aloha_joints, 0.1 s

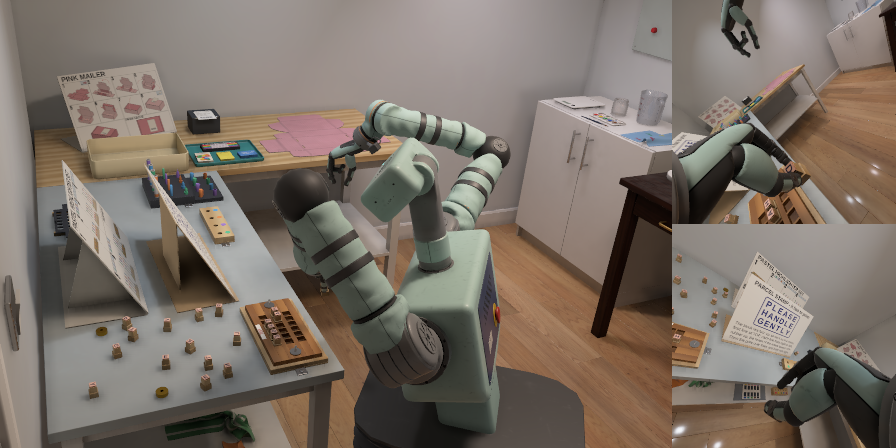R joints 91 132 -49 124 136 -82 48, 398 -400 303, 0 0 -100, 100 0 0, 10, tips 13 23 104, 13 55 105, 5 36 62. L joints 156 26 -120 120 10 -14 155, 358 -156 144, -9 -22 -97, -46 87 -15, 4, tips 13 -27 105, 13 -49 106, 5 -37 56. Torso joints 139. Base. Camera -17 1149 970, 23 -87 -44, -96 -29 5
[2.724, 0.449, -2.092, 2.096, 0.173, -0.249, 2.713, 0.04, 0.013, -0.027, 0.105, 0.013, -0.049, 0.106, 0.005, -0.037, 0.056, 1.584, 2.305, -0.856, 2.157, 2.369, -1.433, 0.842, 0.13, 0.013, 0.023, 0.104, 0.013, 0.055, 0.105, 0.005, 0.036, 0.062, 0.139, 0.000, 0.000, 0.000]

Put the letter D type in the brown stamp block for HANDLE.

[2.749, 0.476, -2.153, 2.100, 0.287, -0.310, 2.727, 0.00, 0.014, -0.034, 0.103, 0.014, -0.043, 0.104, 0.005, -0.037, 0.057, 1.586, 2.307, -0.854, 2.155, 2.373, -1.436, 0.841, 0.13, 0.013, 0.023, 0.104, 0.012, 0.055, 0.105, 0.005, 0.036, 0.062, 0.138, 0.000, 0.000, 0.000]
